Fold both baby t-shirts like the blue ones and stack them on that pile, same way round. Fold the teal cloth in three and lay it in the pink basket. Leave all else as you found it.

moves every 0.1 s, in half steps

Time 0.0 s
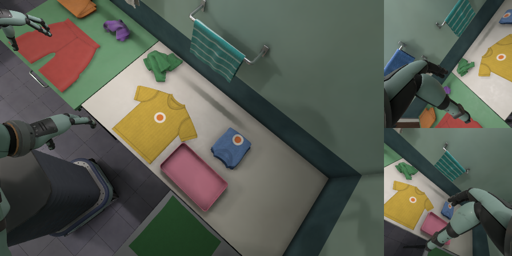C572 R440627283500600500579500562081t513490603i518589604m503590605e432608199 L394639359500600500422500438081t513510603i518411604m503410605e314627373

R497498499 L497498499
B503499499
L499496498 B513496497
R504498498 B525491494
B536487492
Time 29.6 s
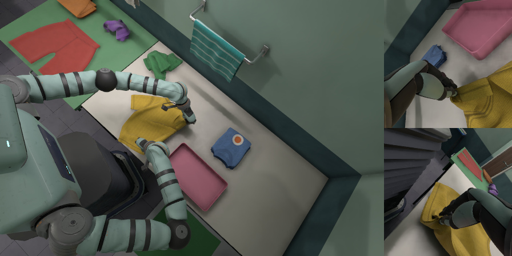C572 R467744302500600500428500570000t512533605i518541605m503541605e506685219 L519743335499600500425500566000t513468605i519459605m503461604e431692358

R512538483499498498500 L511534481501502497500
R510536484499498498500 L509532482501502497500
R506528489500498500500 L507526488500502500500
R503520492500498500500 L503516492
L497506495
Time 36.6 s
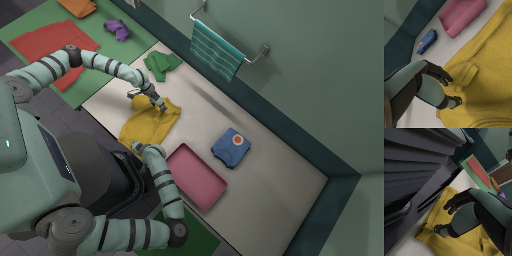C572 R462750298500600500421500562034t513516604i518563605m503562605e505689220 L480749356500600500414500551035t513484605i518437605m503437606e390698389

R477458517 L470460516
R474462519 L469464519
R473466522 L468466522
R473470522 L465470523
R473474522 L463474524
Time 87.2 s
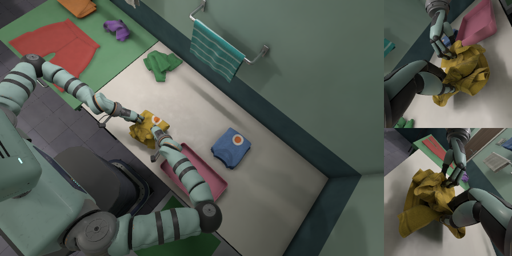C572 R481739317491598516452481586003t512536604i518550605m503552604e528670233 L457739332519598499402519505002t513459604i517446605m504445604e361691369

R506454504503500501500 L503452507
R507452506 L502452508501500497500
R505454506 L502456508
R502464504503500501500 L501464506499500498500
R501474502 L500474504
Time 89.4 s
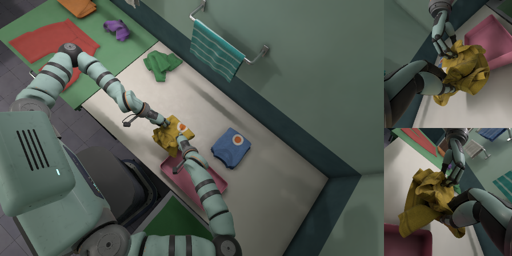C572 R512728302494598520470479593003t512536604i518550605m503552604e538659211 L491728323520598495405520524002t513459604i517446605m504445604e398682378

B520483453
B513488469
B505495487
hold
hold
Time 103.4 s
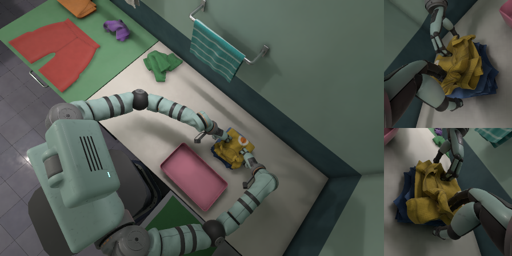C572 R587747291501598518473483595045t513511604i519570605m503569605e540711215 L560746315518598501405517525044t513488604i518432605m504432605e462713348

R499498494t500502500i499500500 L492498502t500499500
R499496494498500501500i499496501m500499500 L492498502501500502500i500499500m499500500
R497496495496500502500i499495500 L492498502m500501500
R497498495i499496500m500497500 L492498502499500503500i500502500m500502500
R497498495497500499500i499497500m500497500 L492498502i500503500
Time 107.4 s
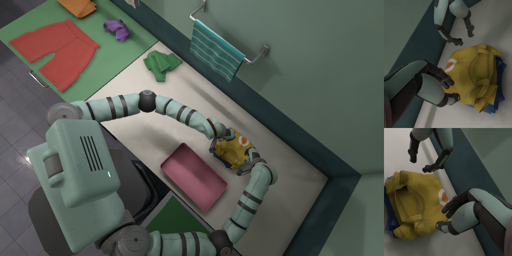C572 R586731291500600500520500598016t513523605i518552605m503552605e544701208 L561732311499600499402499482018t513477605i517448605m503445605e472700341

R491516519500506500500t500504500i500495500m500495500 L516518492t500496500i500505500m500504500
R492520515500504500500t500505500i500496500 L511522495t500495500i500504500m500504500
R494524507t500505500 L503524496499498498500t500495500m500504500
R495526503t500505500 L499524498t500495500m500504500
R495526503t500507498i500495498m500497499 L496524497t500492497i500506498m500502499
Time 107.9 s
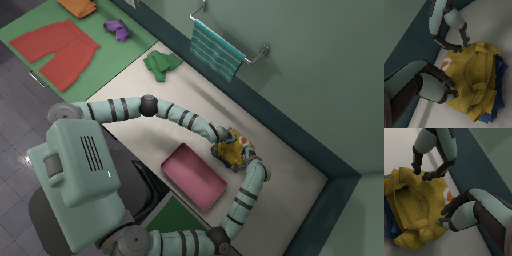C572 R584738294500600500522500598005t513530605i518548605m503548605e542705210 L564739309500600499402499480006t513470605i517452605m503451605e473702337

R496526502t499502500i500499500m500499500 L496524497t500498500i501500500m500501500
R497522499i500501500 L497518499t500493498i500504499m500502500
R496512500 L496512500t501487495i499508496m500504498
R492504497t500499500 L492506497t500502501i500498501m500501501
R489502492 L490500494t500502500i500499500m500499500
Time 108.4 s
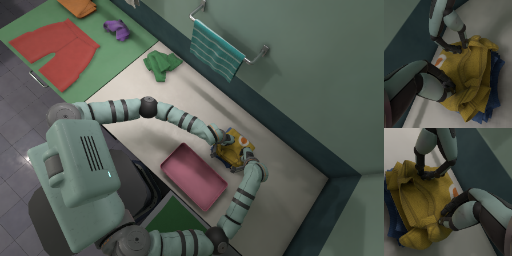C572 R584743293500600500522500598004t512531604i518548605m503547605e541707210 L563743309500600499402500480000t512464603i517455605m503454604e473704336

R487500486 L488498488t501498499i500503499m500500501
R484500485 L485500487t501496499i500504499
R483500483 L484502485t500498500m500501500
R482502484 L483502488
R482502484 L482502486i500501500
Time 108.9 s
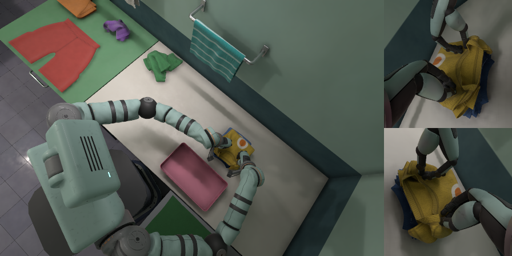C572 R580744289500600500522500597004t513531604i518548605m503547605e541709204 L560744305500600499402500480000t512465603i518456605m503454605e472707336

R483502483 L484502485t501500500
R483502483 L484500485
R483502483 L484502485t500501500
R482502484t500499501 L482502486i499500500m500499500
R482504484m500501500 L482502486t500501500
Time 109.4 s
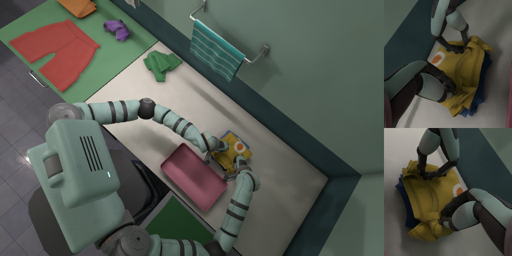C572 R576745285500600500522500598003t513532604i518548605m503547605e539710198 L557745301500600499402500480000t513466603i518456605m503454605e470709336

R487504486 L487502491t500501501
R491502491i500499500 L490498494i501500500
R494492492 L491488495i501500500e504492503
R497480493t500497501m501500500 L492478497
R498464492t500496501 L489464501
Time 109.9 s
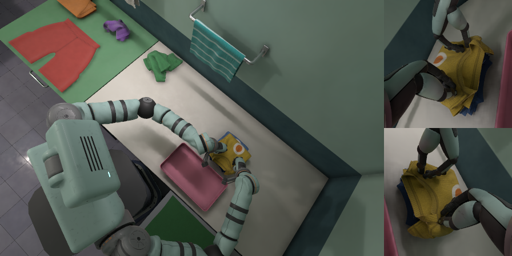C572 R575744282500600500522500597003t513532605i518548605m503548605e539709194 L555744299500600499402500480000t512466604i518455605m503453605e470709337

R500452491 L486452507
R502448490500498500500t500500499 L482450513500502500500
R503452492t500501499m499500500 L477454517500504500500t500502500i500497500
R505458491500496500500 L474458521500504500500
R506462490500494500500 L473464524501504502500
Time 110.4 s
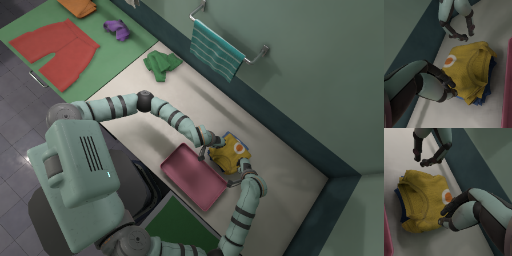C572 R576731279500600500520500598004t513531604i518547605m503548605e541702193 L549731303500600499401500483003t512468604i518453605m503453605e469706343

R506466490500494500500 L471466527501506502500
R506468490500494500500 L469470528500506500500
R504474494500496500500 L473476524500504500500
R503484496 L481484516500504500500
R499492498500498500500 L490492507
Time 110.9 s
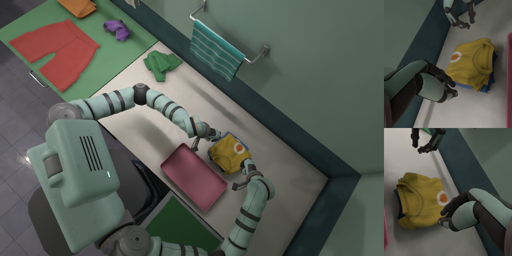C572 R578725277500600500516500599004t513531604i518547605m503548605e542698192 L543726309500600500401500488004t512469604i518452605m503453605e465705351

hold
R498496501
R498496501
B500501501
B499508506
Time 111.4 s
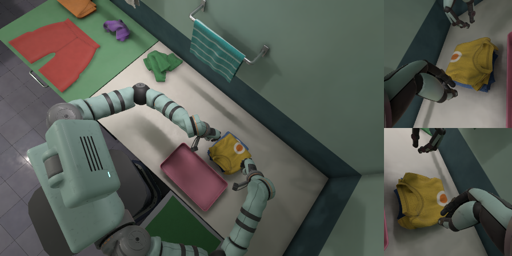C572 R578725278500600500515500599004t513531604i518547605m503548605e542698193 L543726310500600500401500487004t512469604i518452605m503453605e464704351

L496496502 B496520517
R492494506499500498500 B492534528
B490545537
B488553544
B487556547
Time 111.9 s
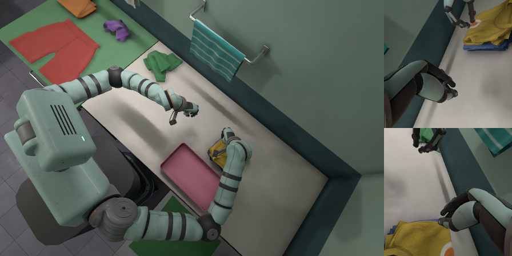C572 R555725315500600499502501600004t513531604i518547605m503548605e532698221 L516726342500600499403500474004t512469604i518452605m503453605e436705370

B487555546
B488550542
B490542536
B493531526
B497516514
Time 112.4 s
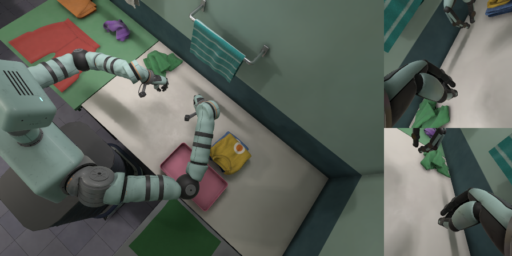C572 R526725349501600499489501599004t513531604i518547605m503548605e516698255 L484725370501600499408500462004t512469604i518452605m503453605e399704388

hold
hold
hold
hold
hold
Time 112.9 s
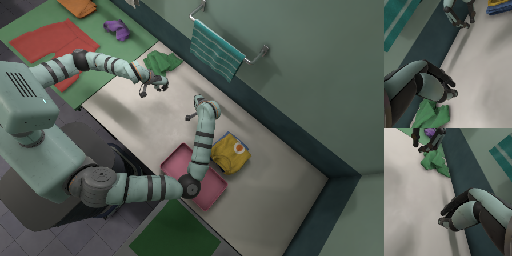C572 R527725348500600500488500599004t513531604i518547605m503548605e515698257 L485726369500600500408500461004t512469604i518452605m503453605e398704389

hold
hold
hold
hold
hold
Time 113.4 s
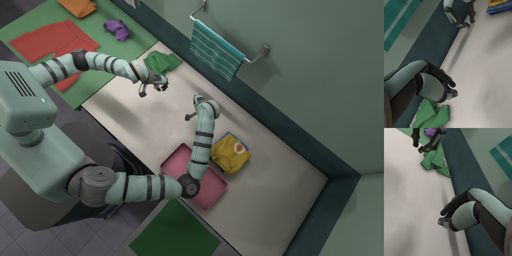C572 R527725348500600500488500599004t513531604i518547605m503548605e515698257 L485726369500600500408500461004t512469604i518452605m503453605e398704389

R483494506500502500500t500494500i500507500m500506500 L484494514t500506500i500494500m500494501
R469492510502504499500t500488500i500512500m500512500 L474492530501500497500t500512500i500489500m500488501
R456490514502506499500t500484500i500517500m500515500 L467488542t500516500i500484500m500485500
R447490518503508501500t500487500i500513500m500513500 L459488554501498497500t500514500i500487500m500486500
R443490520504508500500 L457488558501498497500
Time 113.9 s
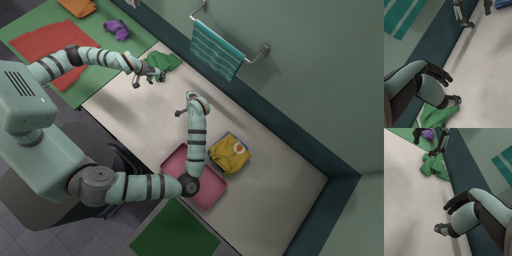C572 R517724352500600502494498600035t513516604i518564605m503564605e515698257 L477724380502600500408502461035t512484605i518437605m503437605e390705394

R443490520504508500500t500496500 L457486558501500497500m500496500
R443490520503508501500 L457486558501500497500
R445490519503508501500 L457488558503498496500i500499500
R445490519504506500500 L457486558
R443490520504506500500 L456488556501498497500
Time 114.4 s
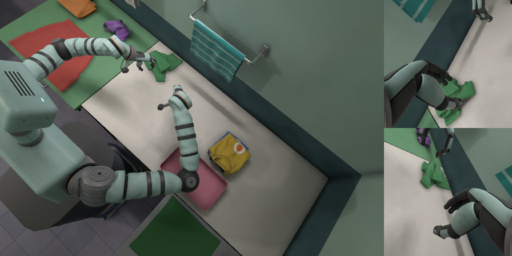C572 R504722357500600505501495600040t512513604i518565605m503566605e515699262 L467721395505600502408505460040t512487604i518435605m503435605e375705401

R445490519503508501500 L457488555
R445490519503508501500 L457486558501500497500
R444490517504508498500 L457486558503498496500
R447490518504508498500 L459488554
R458492513503506501500e490510531 L467490542502500499500
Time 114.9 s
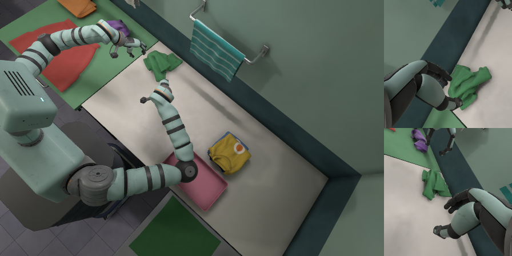C572 R487720363501600508509492599040t512513604i518565605m503566605e513699270 L455718412508600503409508459040t512487604i518434605m503435605e362703404

R471494509503504501500 L478492528
R484496503 L488494512
hold
hold
hold
hold
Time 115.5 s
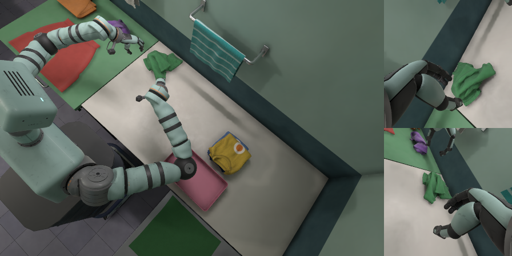C572 R485720364501600509510491599040t512513604i518565605m503566605e512700273 L452718415508600503409508459040t512487604i518434605m503435605e359703405

hold
R502498499 L501498497
hold
R499498498
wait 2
L501506502500498500500t501497500i500503500m500503500
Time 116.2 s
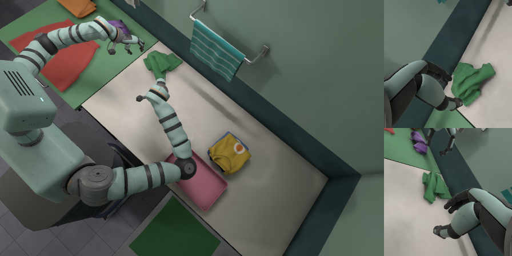C572 R485720365501600509510491599040t512513604i518565605m503566605e512700273 L453718415508600503409508459040t512487604i518434605m503435605e359703405

L505518506500496500500t501495500i500505500m500505500
L511528510500496500500m500505500
L512536512500494500500t500495500i500505500m500505500
L512540512500494500500t500496500i500504500e514530487
L511540510500496500500t500492498i500505499m500503499
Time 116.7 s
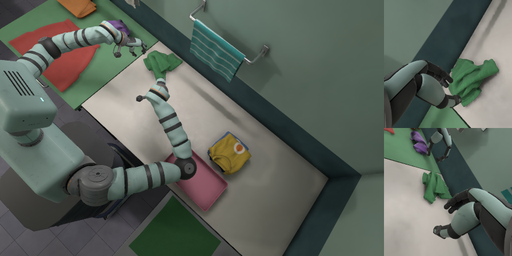C572 R485720365501600509510491599040t512513604i518565605m503566605e512700273 L455725418507600503411508456029t513482605i518440605m503441605e361708403

L509540509501496502500t500499500i500501500m500501500
L509542509501496502500t500493498i500504499m500503499
L511542508500496500500t501484495i499510497m500506498
L510542506500496500500t500498500i500501500m500501500
L508542507t500506502i500496501m500498501
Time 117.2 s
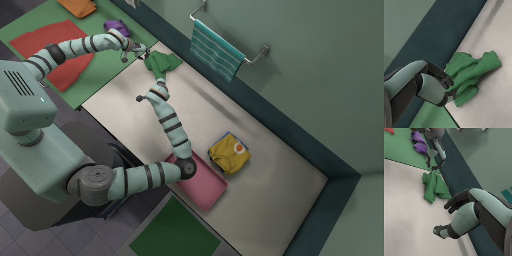C572 R485720365501600509510491599040t512513604i518565605m503566605e512700273 L459739421506600503413506452009t513468601i517449603m503446604e364714400

L507542506501498502500
L504542505499498503500
L506542504
L506542504
L505540502501500502500
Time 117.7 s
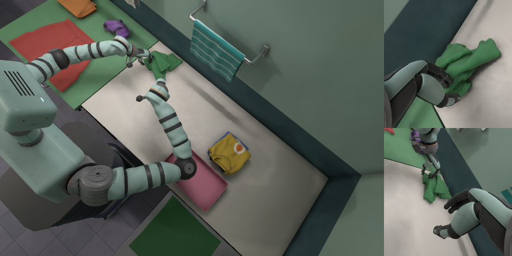C572 R485720365501600509510491599040t512513604i518565605m503566605e512700273 L461752423504600502413505451024t513479605i518443605m503443605e366718397

L503532501499500503500
L500520500
L499510498
Li500499501
hold
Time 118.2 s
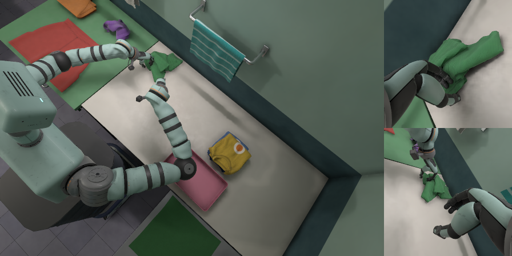C572 R485720364501600509510491599040t512513604i518565605m503566605e512700273 L462757423503600502413504451024t513479605i518443605m503443605e367720395

Lm500499501
hold
Lt500499500i500499501
Lt500494500i500504500m500505500
Li500505500
Lt500495500i500506500m500505500
Lt500495500i500505500m500506500
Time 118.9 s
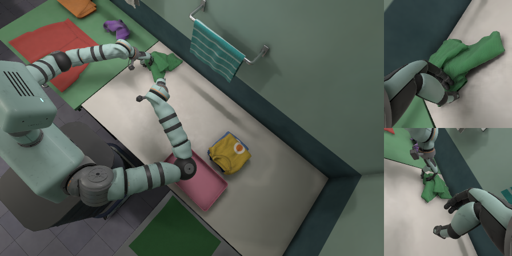C572 R485720364501600509510491599040t512513604i518565605m503566605e512700273 L462757424504600502413504451014t513473605i517447606m503448605e368720395

Lt500495500i500506500m500505500
Lt500495500i500501500m500506500
Lt500495500m500506500
Lt500495500m500506500
Lt500495500m500506500
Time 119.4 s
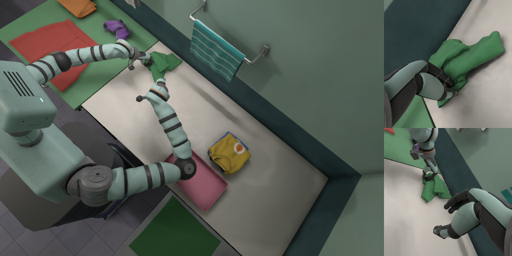C572 R485720364501600509510491599040t512513604i518565605m503566605e512700273 L462757423504600502413504451002t513466605i517449606m503457606e368720395

Lt500494500m500506500
Lt499494499m500505499
Li500503500m500503499
Lt501482492i500512496m501508495
Lt503470484i499520491m502512493
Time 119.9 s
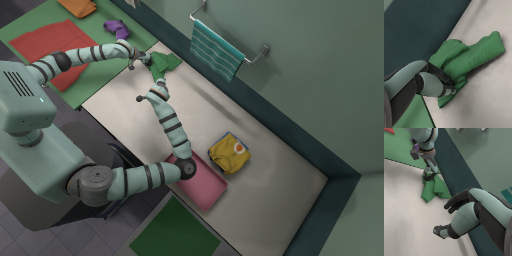C572 R485720364501600509510491599040t512513604i518565605m503566605e512700273 L462757423504600502413504451000t514461604i518450606m503461605e368720395

Lt505464477i499525487m502515491
Lm501510494
Lt505481486i497515492m501505496
Lt505486490
hold
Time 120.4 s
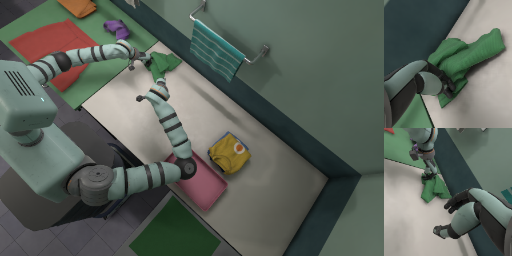C572 R485720365501600509510491599040t512513604i518565605m503566605e512700273 L462758423503600502413504451000t511444596i517461601m504469600e367720395

L499496498m500503498
hold
hold
L499494498t505491494i499508496m500499500
L496492497t502512504i500494501m499486504
L496488497t501532508i501481504m499475506
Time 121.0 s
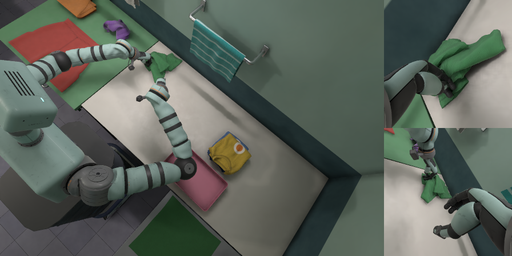C572 R485720365501600509510491599040t512513604i518565605m503566605e512700273 L461757423503600502413503451000t512446596i518458602m504467600e367720395

L496486497t501537508i502478503m499470505
L496484497i501480503m499475506
L496482495t500533509i501481504
L494482496t500523504i498490502m500488502
L495482498
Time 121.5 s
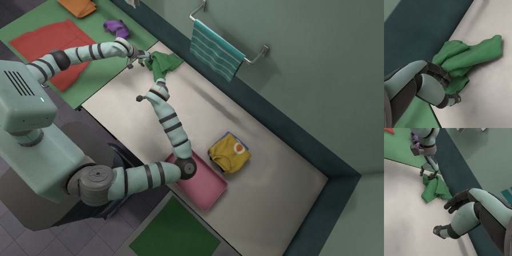C572 R485720365501600509510491599040t512513604i518565605m503566605e512700273 L461753423503600502413504451032t513482605i518437606m503439605e367719396

L496482497i499499500
L496484497
L496484495
L496482495
L496482497
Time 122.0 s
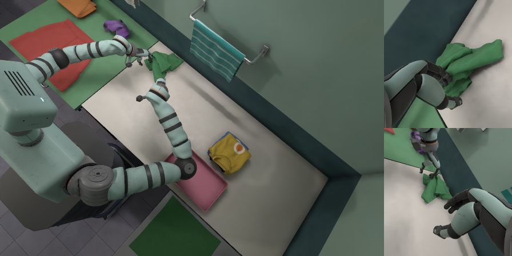C572 R485720365501600509510491599040t512513604i518565605m503566605e512700273 L460750422503600502413504451036t512485605i518437606m503436605e366717397

L496484497
L496486497
L496488497
L496490497
hold
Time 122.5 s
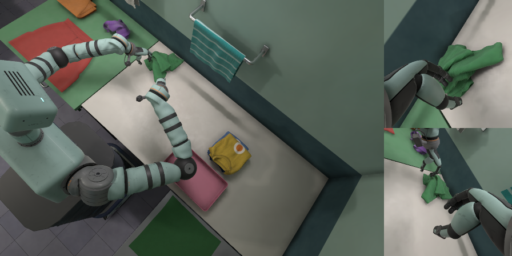C572 R485720365501600509510491599040t512513604i518565605m503566605e512700273 L459747422503600502413504451036t512485605i518437606m503436605e365716398

hold
hold
L499498498500502500500
L500498500500506500500
L500496500500512500500
L498496501500520500500
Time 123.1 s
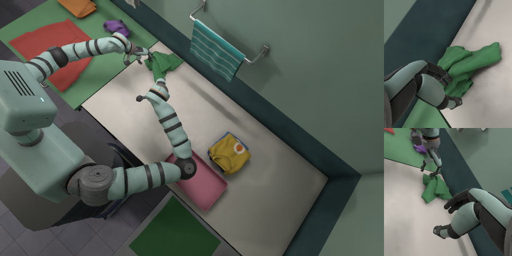C572 R485720365501600509510491599040t512513604i518565605m503566605e512700273 L460747422503600502410503457036t512485605i518437606m503436605e365716398

L498498501500524500500
L501498502498526501500
L501498502499526503500
L501498502500526500500
L500498500500526500500
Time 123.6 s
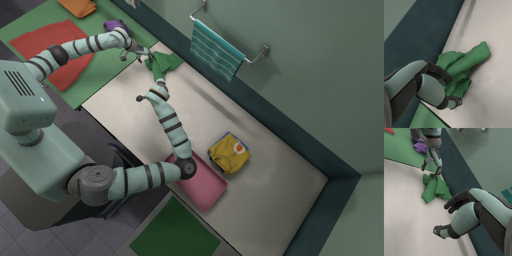C572 R485720365501600509510491599040t512513604i518565605m503566605e512700273 L460748423502600500402502481036t512485605i518437606m503436605e366714399

L500498500501526502500
L501498502501526502500
L501500502500524500500
L501500502500524500500
L501500502501526502500
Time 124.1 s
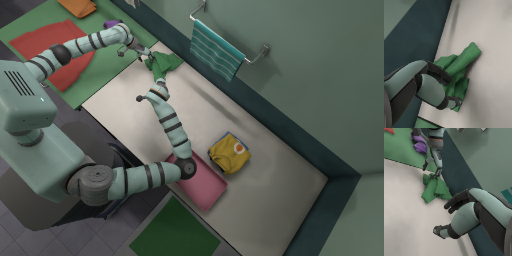C572 R485720365501600509510491599040t512513604i518565605m503566605e512700273 L461748424501600500400501503036t512485605i518437606m503436605e369712399

L500502500501526502500
L500502500500526500500
L501504502500526500500
L501506502501526502500
L503506501501526502500
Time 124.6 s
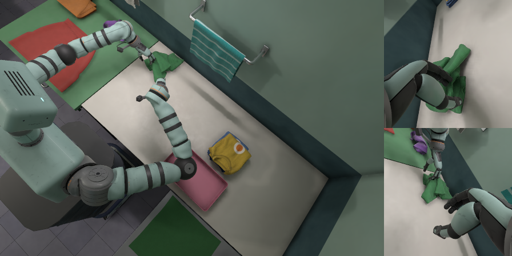C572 R485720365501600509510491599040t512513604i518565605m503566605e512700273 L461750425500600500405500531036t512485605i518437606m503436605e376711398

L503510501500524500500
L501516502500522500500
L500522500500516500500
L502524499500512500500
L499520498501508502500
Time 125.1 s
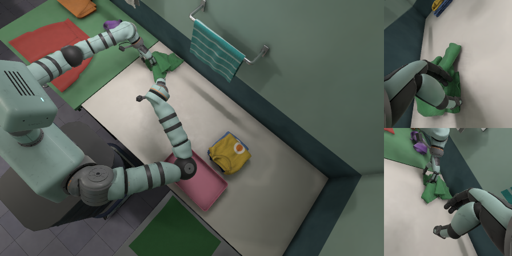C572 R485720365501600509510491599040t512513604i518565605m503566605e512700273 L462757426500600499412501547036t512485605i518437606m503437605e384709395

L499512498503504501500
L499508498
Lm501498501
hold
Li500498500
Lm500497502
L495506498t500496500i500502500m500500502
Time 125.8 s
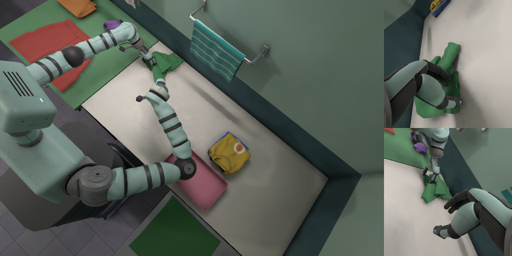C572 R485720364501600509510491599040t512513604i518565605m503566605e512700273 L463757426501600500412501548035t512485605i518437605m504438604e386708395

Lt500494500i500505500m500503501
L495506498499500503500t500494500
Lt500494500i500505500m500504501
L496506500t500494500i500505500
Lt500495500i500505500m500504501
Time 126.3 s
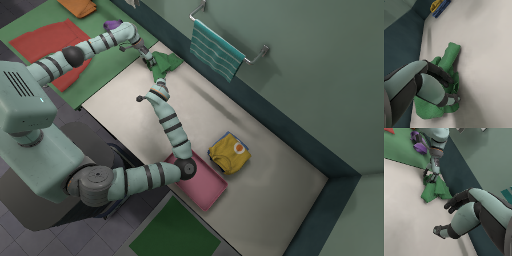C572 R485720364501600509510491599040t512513604i518565605m503566605e512700273 L463757425501600499412501548023t512478605i518443605m504442605e386708395

Lt500495500i500505500m500504501
Lt500494500i500506500m500504501
Lt500494500i500505500m500499501
Lt500494500i500506500
Lt500494500i500506500
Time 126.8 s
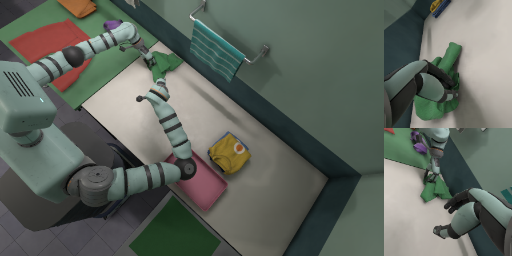C572 R485720364501600509510491599040t512513604i518565605m503566605e512700273 L463757425501600500413501548011t513471605i518450606m504444605e386708395

Lt500494500i500506500
Lt500493500i500507500m500498501
Lt500492499i500507499
Li499508498
Lt502481494i498514495m500505500
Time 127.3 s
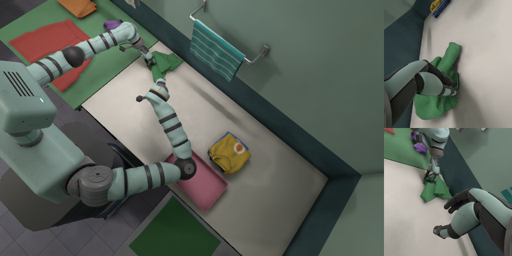C572 R485720364501600509510491599040t512513604i518565605m503566605e512700273 L463757426501600500412501548004t512466606i519455606m504444604e386708395

Lt504468485i496522490m500510498
Lt507458476i496528484m500513496
Li495526484m500511496
hold
Li496521486
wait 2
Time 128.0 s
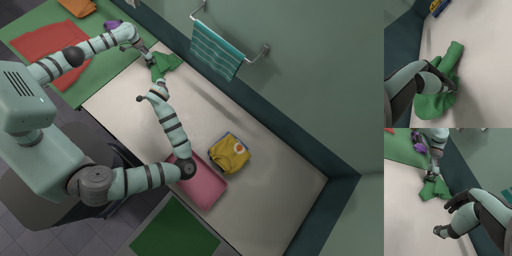C572 R485720364501600509510491599040t512513604i518565605m503566605e512700273 L463757426501600500412501548000t508457603i518464603m503448604e386708395

L492494497501498502500i496520487
L491486495
L489474492501496502500
L485466487500494500500
L484464485
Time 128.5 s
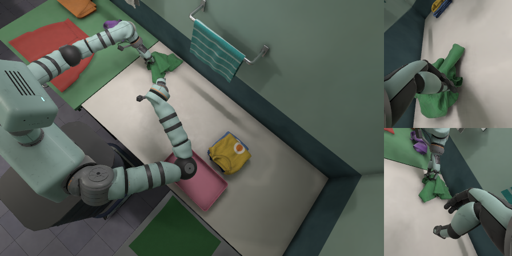C572 R485720365501600509510491599040t512513604i518565605m503566605e512700273 L461753424500600500411500546000t508453602i517467602m502447604e380710397

L486464484500496500500i497516489
L485466483498496501500t510471481
L485466483498496501500
L484468481500496500500
L484468479500496500500
